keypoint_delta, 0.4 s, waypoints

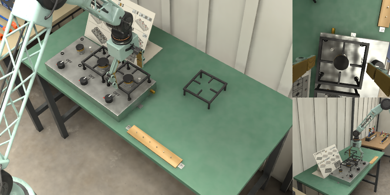R -172 1324 1213, 0 100 1, -67 1 -74, 162. Camera 1435, -5 78 63, 100 6 0

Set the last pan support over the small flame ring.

R566471494508502511492500488
